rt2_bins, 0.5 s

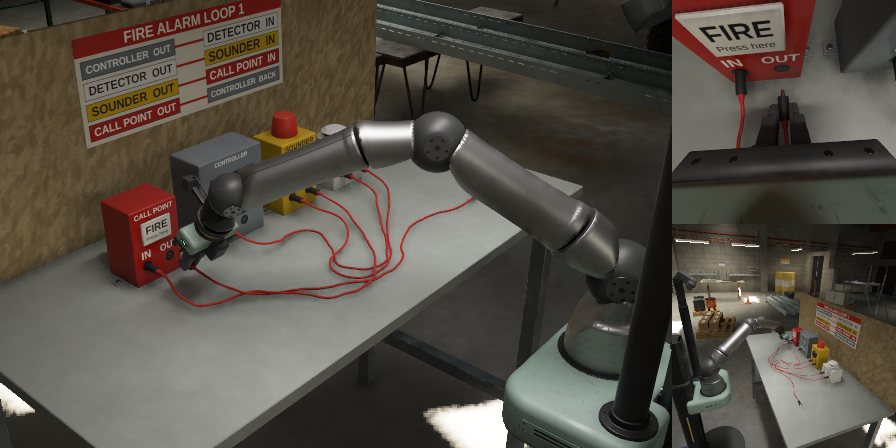R 725 365 50, 58 0 -82, 0 -100 0, 12. Camera -378 1215 857, 58 -67 -47, -76 -66 0

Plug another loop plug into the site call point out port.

0 144 126 128 128 128 128 255
